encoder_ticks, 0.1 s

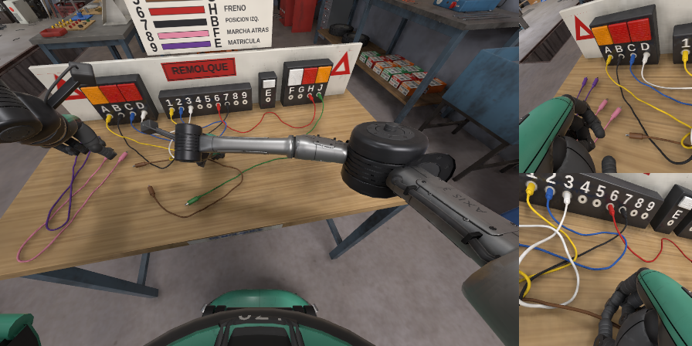R joints 80 -1 -92 81 -146 82 -70, 509 166 21, 8 24 -97, 95 -30 0, 0, tips 18 40 106, 19 50 107, 7 44 64, -10 41 57, -21 41 52. L joints 105 92 -99 135 -128 81 -79, 437 355 139, 19 -16 -97, -63 -77 0, 13, tips 17 -27 107, 17 -66 108, 6 -44 74, -10 -40 66, -21 -39 60. Torso joints 255. Base. Head 0 46. Camera 128 1 451, 61 0 -79, 0 -100 0
2954,2032,1000,2964,386,2976,1251,0,18,40,106,19,50,107,7,44,64,-10,41,57,-21,41,52,3246,3098,926,3580,589,2967,1148,13,17,-27,107,17,-66,108,6,-44,74,-10,-40,66,-21,-39,60,255,0,0,2048,2048,2569

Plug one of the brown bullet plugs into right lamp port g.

2970,2096,1000,3093,398,2989,1237,0,19,49,100,22,41,102,7,44,63,-11,42,56,-21,42,51,3246,3097,926,3581,589,2968,1149,13,17,-27,107,17,-66,108,6,-44,74,-10,-40,66,-21,-39,60,255,0,0,2048,2048,2568
